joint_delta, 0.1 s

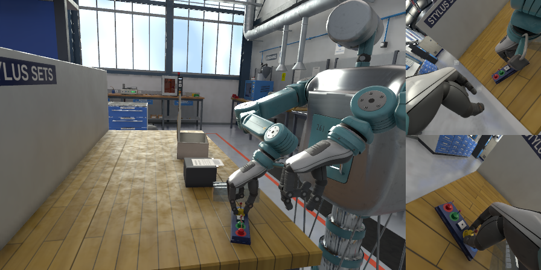R joints 75 -3 -94 87 33 -90 96, 458 94 32, 0 1 -100, 100 -5 0, 5, tips 15 31 124, 16 58 126, 7 45 62. L joints 83 77 -83 138 54 -67 58, 404 263 137, 0 0 -100, -98 19 0, 15, tips 15 -26 124, 15 -68 125, 6 -44 74. Torso joints 358. Base. Camera 699 646 365, -22 -95 -21, -98 21 5

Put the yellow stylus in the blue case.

R499500500499500501500499t500499500m500500500 L500500500500500500500499t500500500i500500500m500501499 B500500500
